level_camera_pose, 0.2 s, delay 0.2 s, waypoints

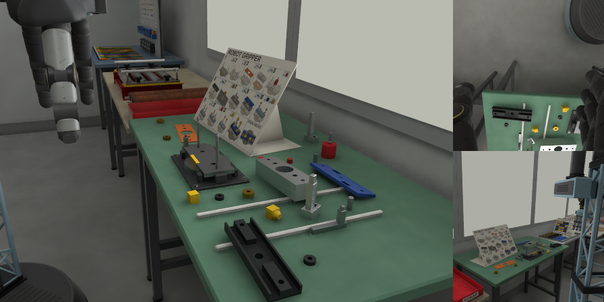R -218 136 509, 0 100 0, -37 0 93, 152, tips 0 -92 176, 30 90 178, 0 90 178, -30 90 178. Base. Camera 423, 0 36 93, 100 -1 0
R446534377500600500463500593152t500500500i500500500m500500500r500500500 B500500500

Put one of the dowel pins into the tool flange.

R445534377500600500463500593152 B514500500
